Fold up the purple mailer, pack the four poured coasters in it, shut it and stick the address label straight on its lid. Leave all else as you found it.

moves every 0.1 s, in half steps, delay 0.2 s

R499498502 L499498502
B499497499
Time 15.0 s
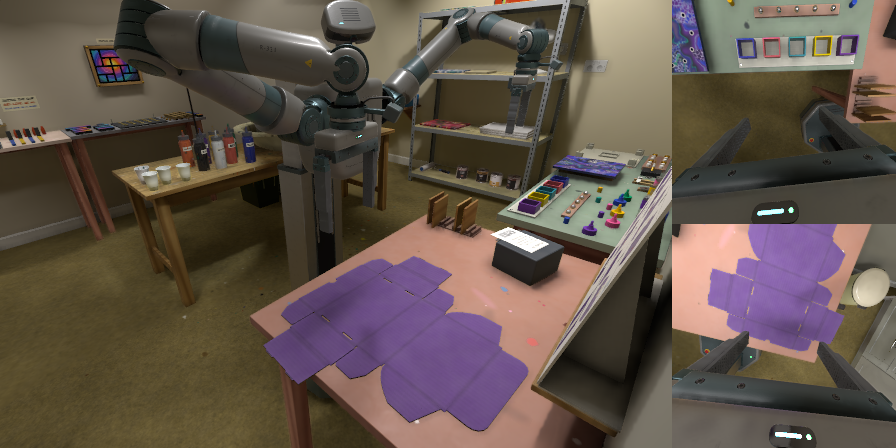C527 R504576398500600500436500423128e421494412 L656567546500600500436500423128e626483624

B497490497
B493479494
B489468490
B486458487
B484450484
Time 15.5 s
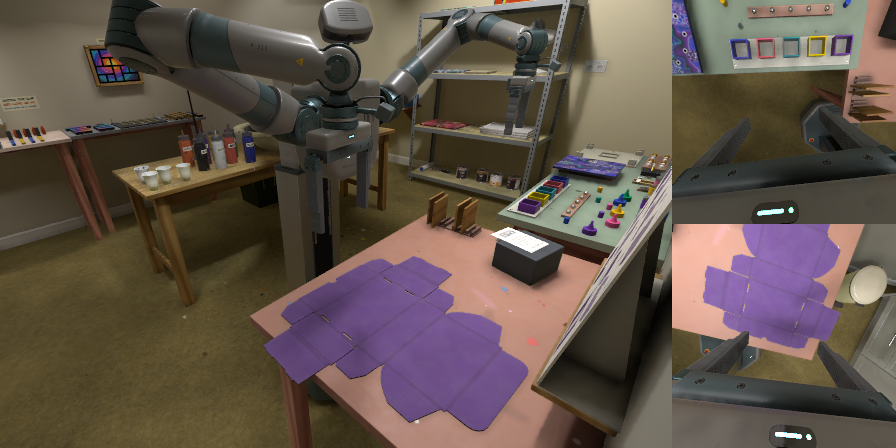C527 R496575395499600500435499424128e412494409 L650568540499600500435499424128e620483618

B481443483
B479438481
B478435480
B478435479
B478435480
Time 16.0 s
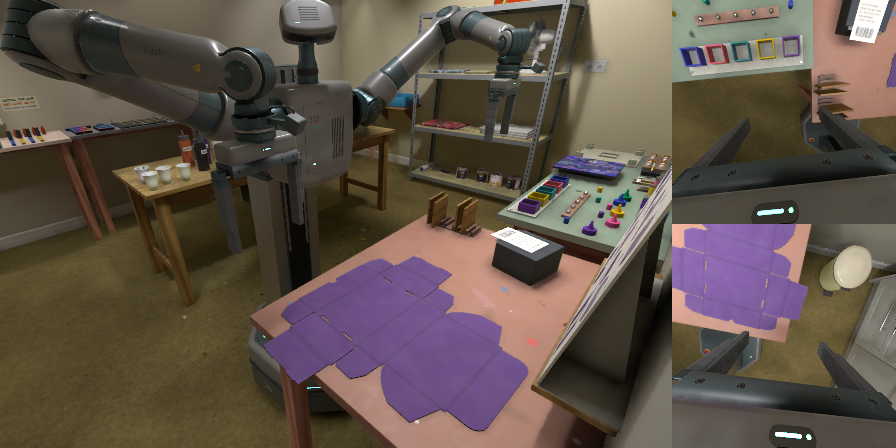C527 R458575378500600500430500428128e377494399 L621567513500600500430500428128e598483593

B479437480
B481441482
B483447483
B485455486
B488464488
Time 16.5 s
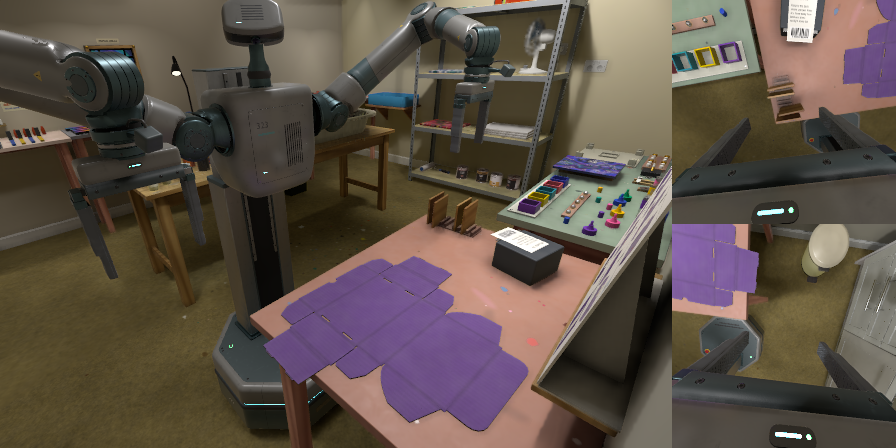C527 R417576364500600500426500433128e338494390 L589567487500600500426500433128e572483569

B491474492
B495484495
hold
hold
hold
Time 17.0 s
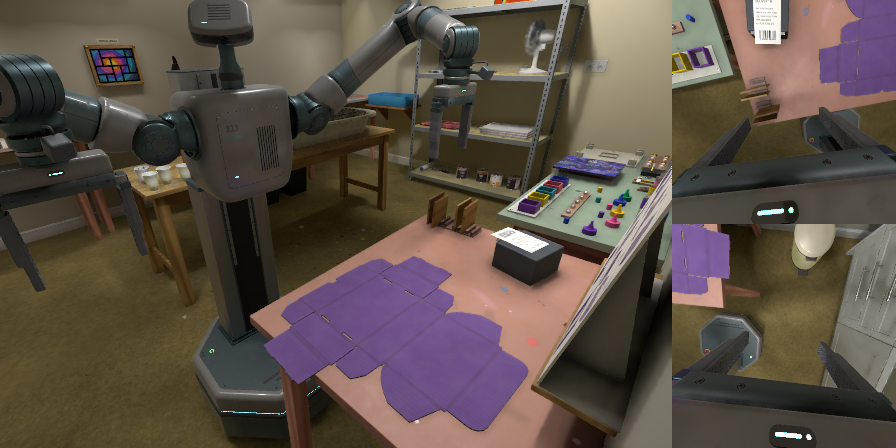C527 R401576359500600500424500435128e323494388 L576567478500600500424500435128e562483560

hold
L494496501
hold
hold
hold
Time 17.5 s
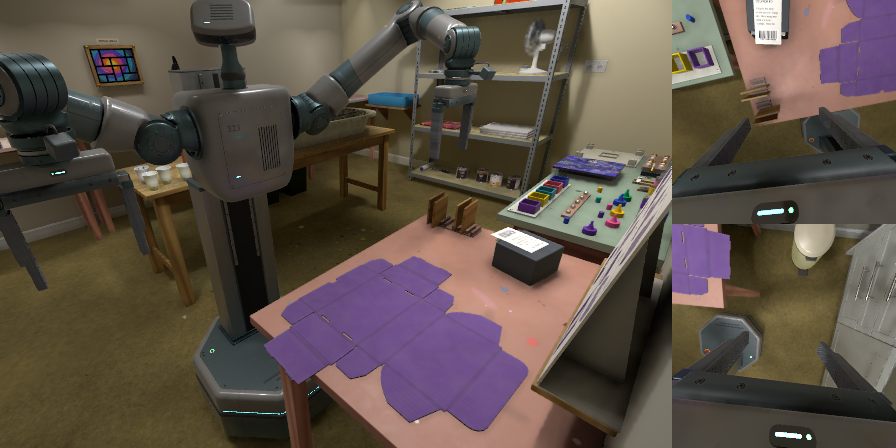C527 R402576359500600500424500435128e323494388 L577567478500600500424500435128e562483560

R500498502
hold
hold
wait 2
L501498504500498500500
L503498509498496500500
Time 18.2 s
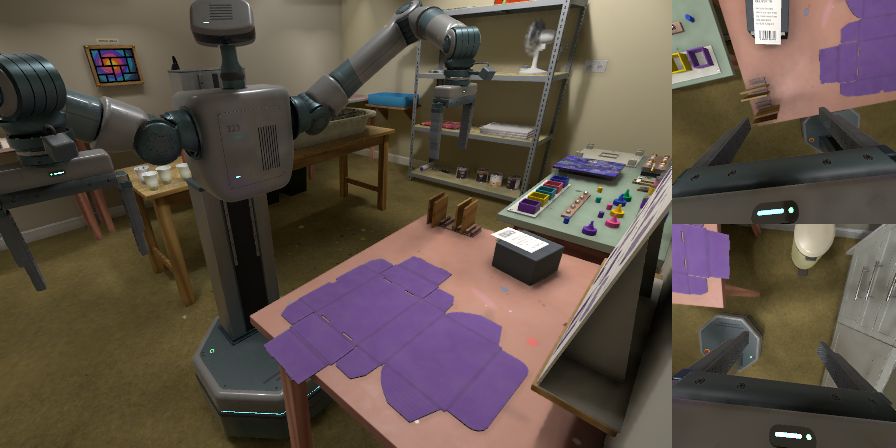C527 R402576359500600500424500435128e323494388 L577567478500600500424500435128e562483560

L504498513498492500500
L505496517498490502500
L508496524498486502500
L511496528496484501500
L512498533496480501500
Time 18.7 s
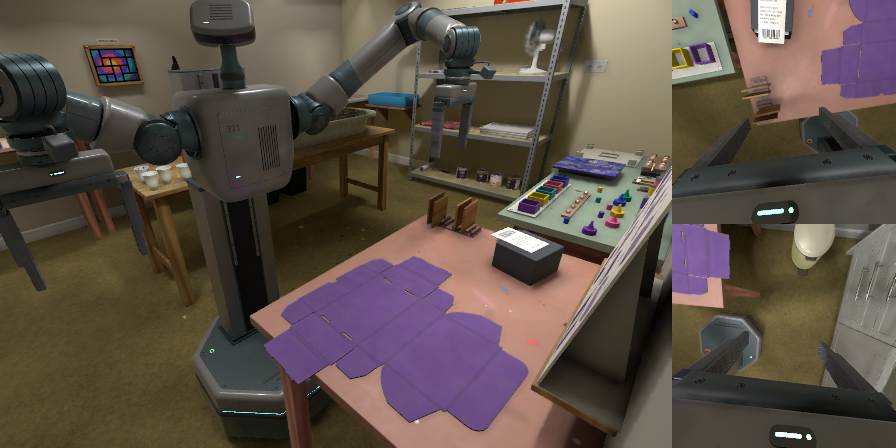C527 R402576359500600500424500435128e323494388 L578567480499600499428499431128e561484563

L512498535493478503500
L511500539493474503500e492516543
L511500541493472505500e491520547
L511502543493470505500e491522549
L510506545493468507500e494532554
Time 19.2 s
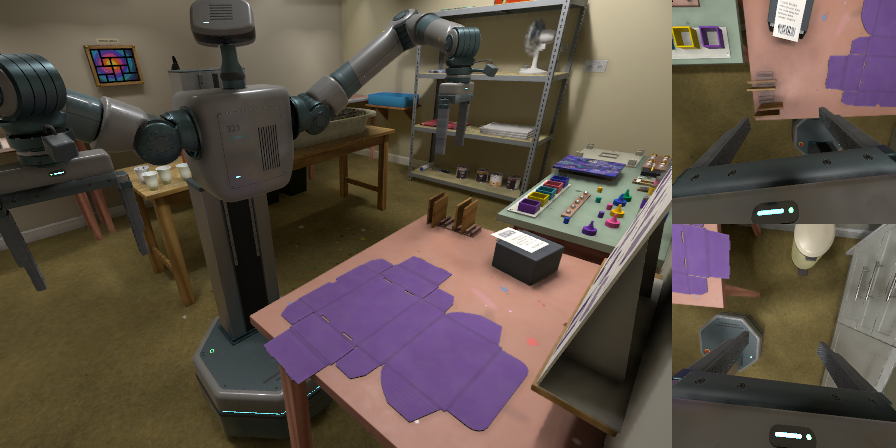C527 R402576359500600500424500435128e323494388 L581567488498600494440494420128e560488573

L508510544490468508500e494538556
L506514544490466510500e496544558
L503516541490464512500
L499520538490464512500
L496524534489464514500
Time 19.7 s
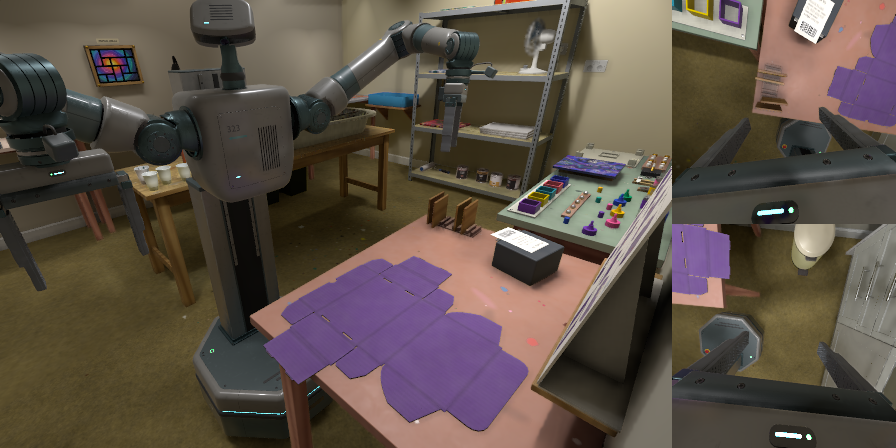C527 R402575359500600500424500435128e323494388 L583569496494599486461485409128e559496586

L493528529491464517500
L489532525491464519500e502572545
L485534516490464521500e505580542
L481538507490466523500e508588536
L476540498489468525500e511590526
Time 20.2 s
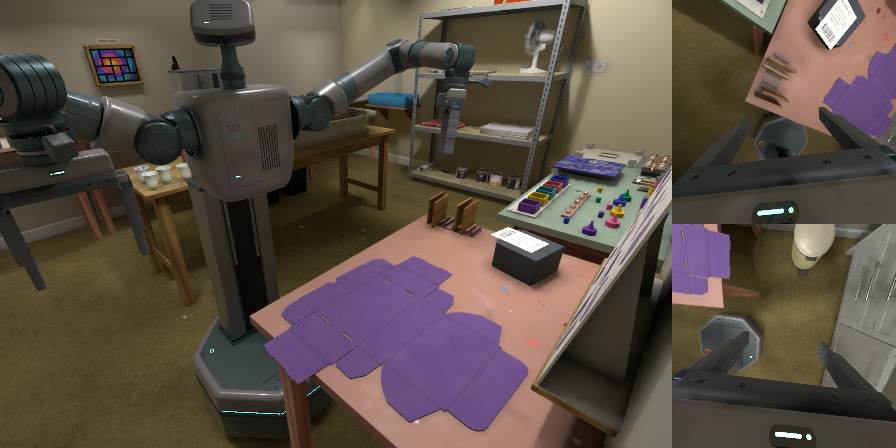C527 R402576359500600500424500435128e323494388 L581575502487596476489475404128e559511597

L470540488491470525500e513590521
L465540479491472527500e517594509
L461538469493474527500e520596502
L458536460495476528500e526600489
L454532451495480528500e533598477
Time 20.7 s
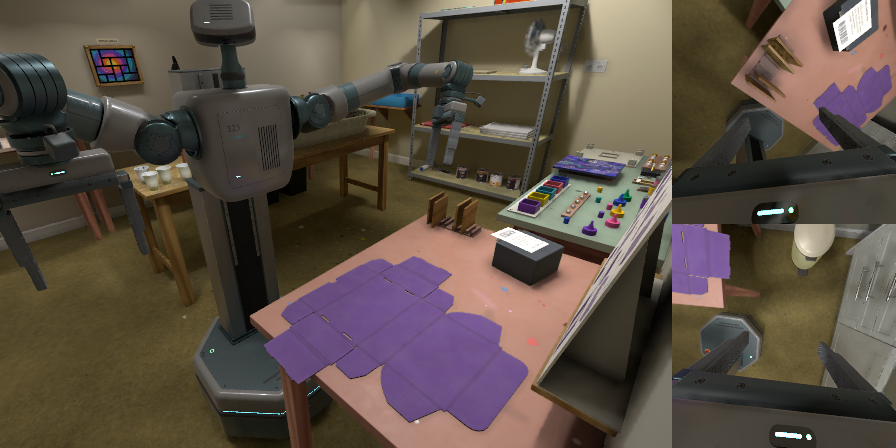C527 R402576360500600500424500435128e323494388 L576584499476591466516469406128e561530601

L450530442497482528500e532600469
L445526435497486528500e536592458
L440520430499488526500e539584444
L434514425502492525500e541574432
L433508423504494523500e540568426
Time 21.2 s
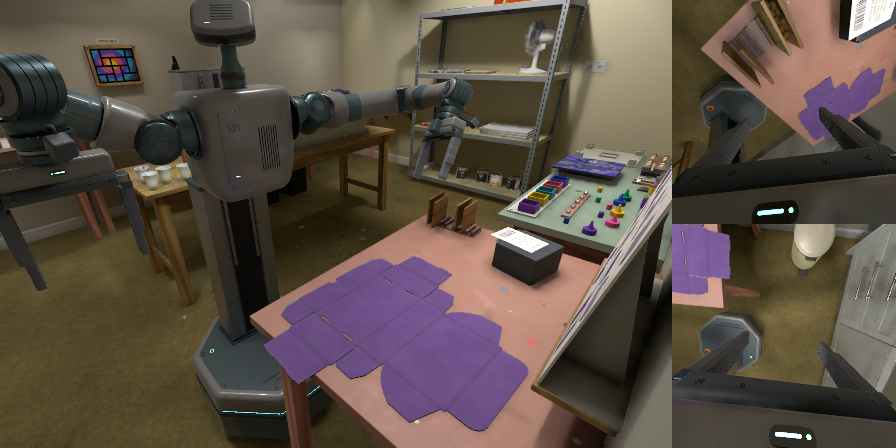C527 R402576360500600500424500435128e323494388 L564591485462583460535473410128e567549594

L429502420506496521500e542556416
L427498422507498519500e541544410
L424494423509500516500e540536402
L424488427512500512500e539526397
L423484431513502508500e537510397
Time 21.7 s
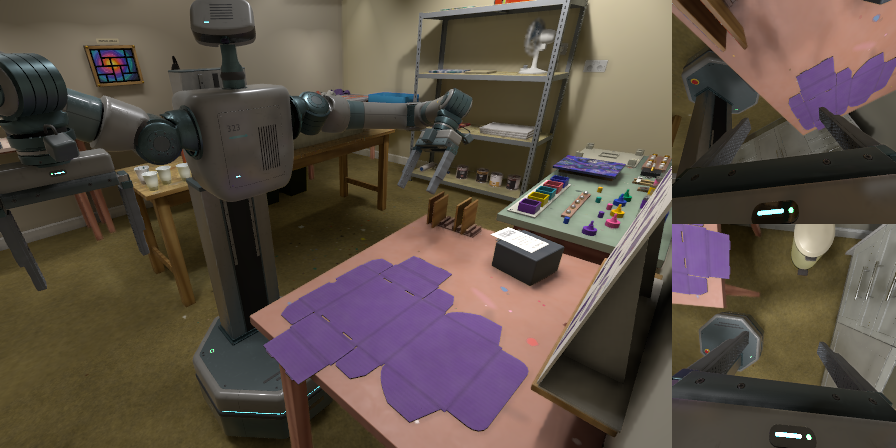C527 R402576359500600500424500435128e323494388 L551591470452579462540482410128e576560577

L422484435513502506500e533500394
L424482439514502503500e530490392
L425480446516502501500e527482395
L430482451517502497500e523474394
L433482457517502495500e519466396
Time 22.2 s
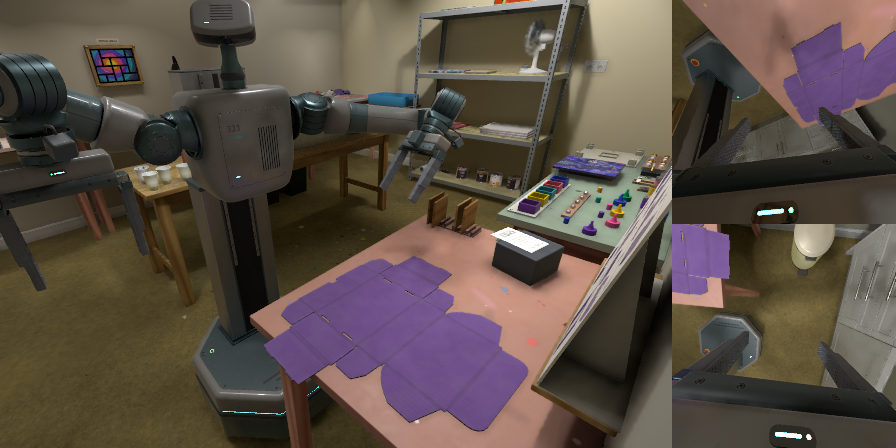C527 R402575359500600500424500435128e323494388 L535588456448581472539493408128e583561555

L436486460518502491500e515458395
L439488465519500487500e511452396
L445492468519496483500e506444399
L451494469520494481500e500440398
L459500470518492479500e494438401
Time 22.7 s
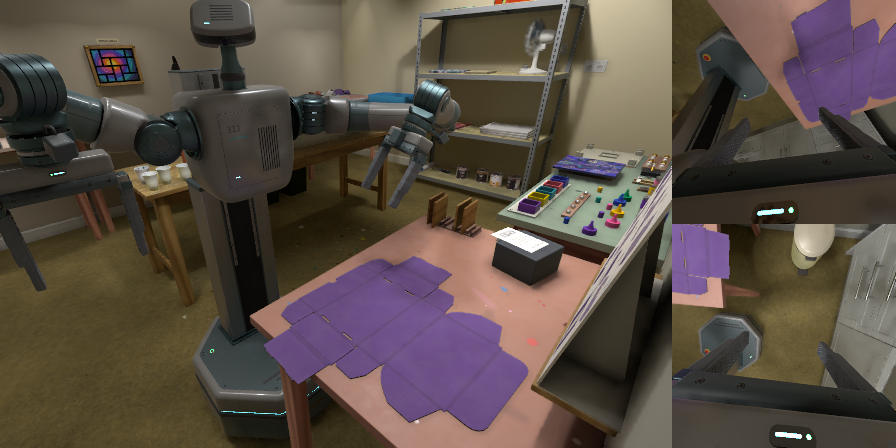C527 R402576359500600500424500435128e323495388 L522586448454587484539503408128e586552533

L465504471516490477500e489438404
L470508474515486474500e485438412
L476508475513484472500e481440413
L482508476511484472500e478440419
L488508477509484471500e475440424
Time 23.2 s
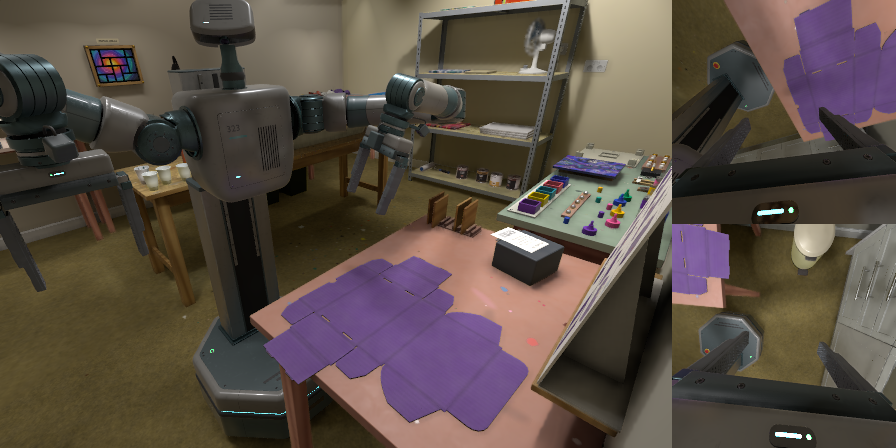C527 R402576359500600500424500435128e323494388 L514587441472596493549507413128e584538514

L492508478507484473500e476448433
L495506481505484474500e474450440
L499506484504486478500e475456449
L501506486502488480500e476462455
L502504488501490482500e479468462
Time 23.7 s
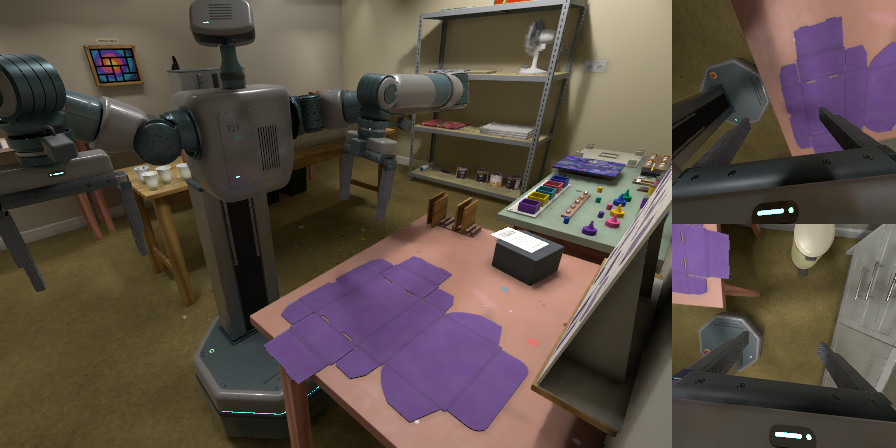C527 R402576359500600500424500435128e323494388 L513589436490599496558502419128e579527500

L502502490499490484500e481472468
L501500492501492486500e485476473
L501500494500494490500e487482479
L501500496499496492500
hold
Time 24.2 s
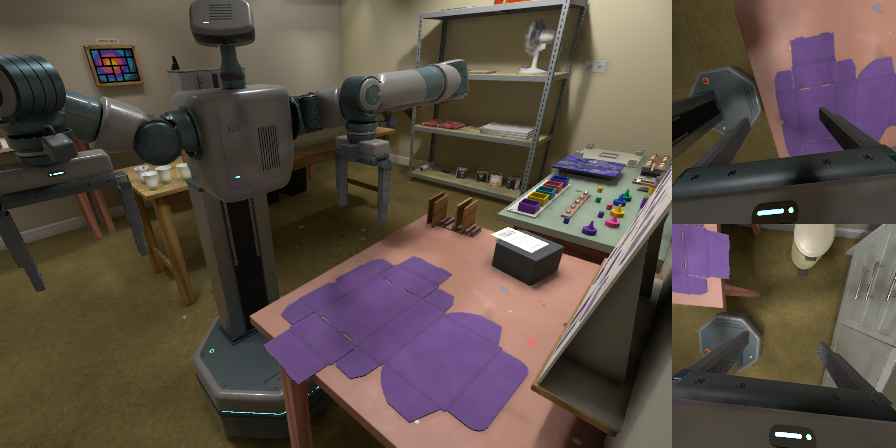C527 R402576359500600500424500435128e323494388 L513590434502600496564496423128e575521493

hold
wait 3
L499496504
L501496506
hold
hold
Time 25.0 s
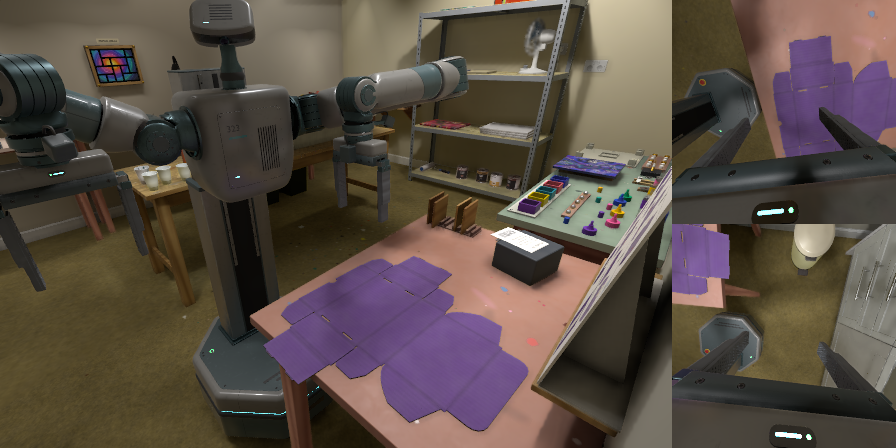C527 R402576359500600500424500435128e323494388 L513590433504600496564494423128e574520492

hold
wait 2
R502500500498500498500
R507502495497498495500
R512504490496496491500e494512497
R517506485494494487500e491516496
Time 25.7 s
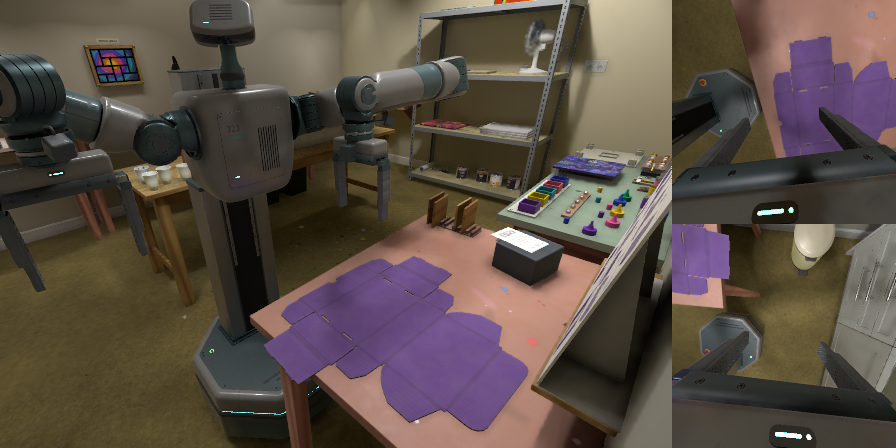C527 R402576359501600500424501435128e322495388 L513589434504600496564494423128e575520493

R522508478493492482500e486522497
R527512472490490478500e482530497
R533514465488486475500e478538496
R540512460485484471500e474546495
R546512458481482468500e475554493
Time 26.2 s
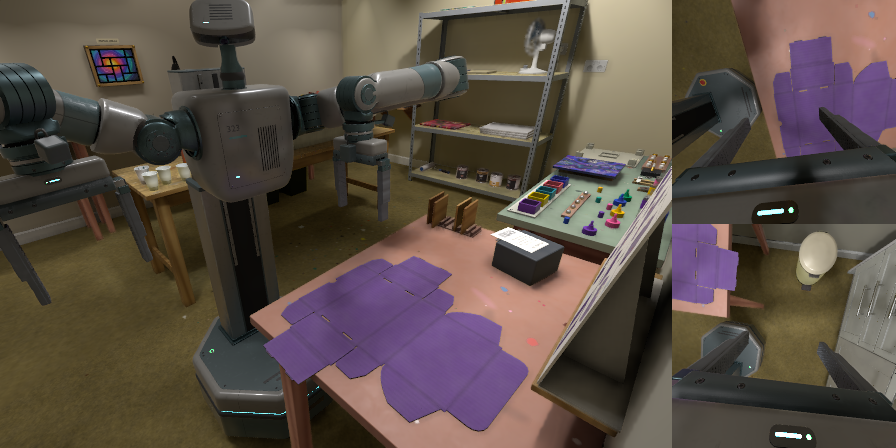C527 R408579353516599494430507429128e319500388 L513589434504600496564494423128e575520493

R553510455478482464500e472560495
R560506452475480461500e473566493
R566500449471476458500e473572493
R573496446467474457500e478580488
R579490447464472455500e480590486
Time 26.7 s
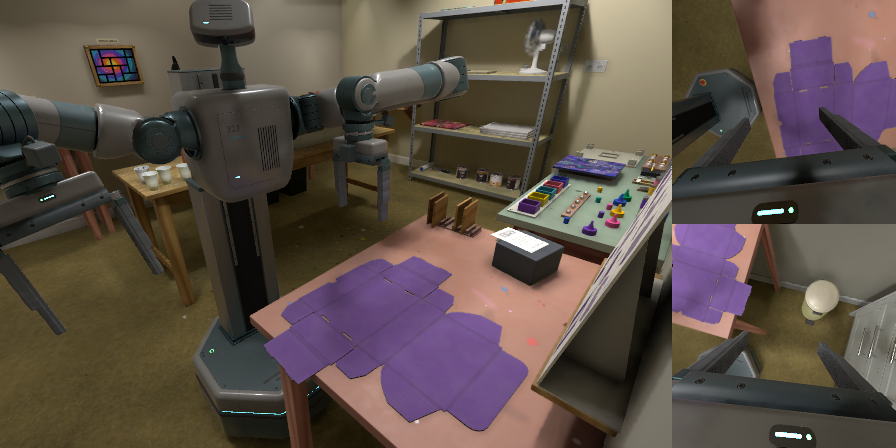C527 R418581343540590484442512420128e313513387 L513589434504600496564494423128e575520493

R586482451460472452500e484596485
R593472458456470449500
R598462465450470448500
R603450472447470448500
R605440482441470447500
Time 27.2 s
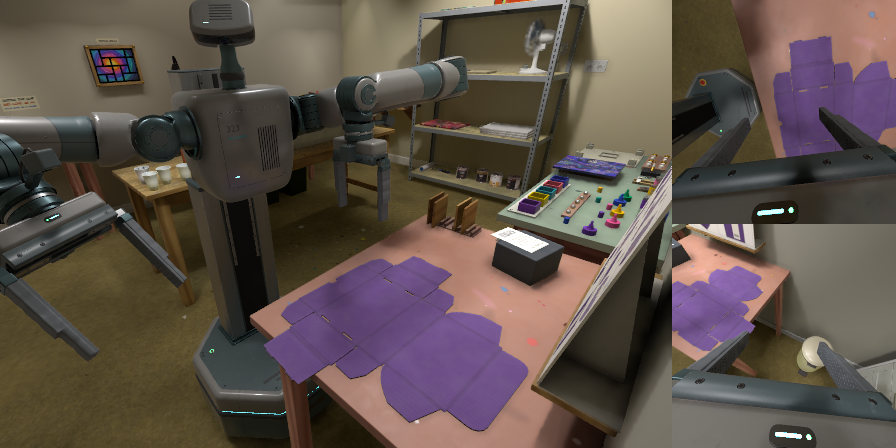C527 R436577333571565474463503407128e310532384 L513589434504600496564494423128e575520493

R608428497437470444500e526618470
R608416511431470443500e536620470
R606402523423472441500e549618466
R598396530413474443500
R588396532403480450500
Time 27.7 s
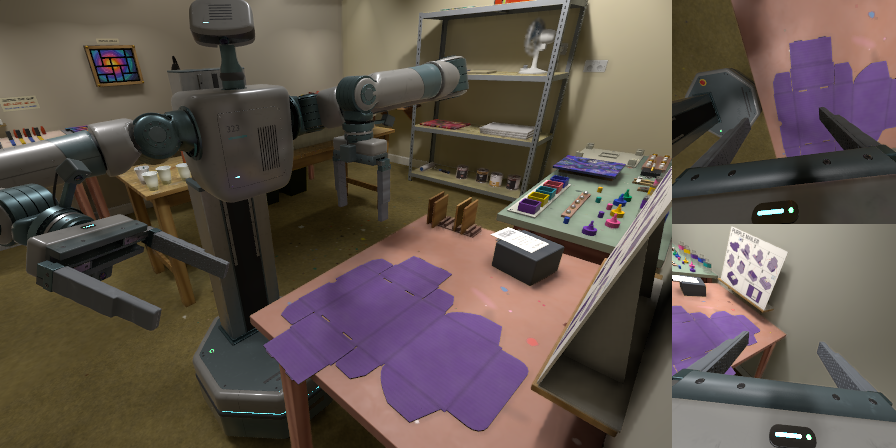C527 R459563331594519473479470407128e315556378 L513589434504600496564494423128e575520493

R577404532396488457500
R569416535395496463500
R565428542394500469500
R565436555394502470500
R569444569393502472500
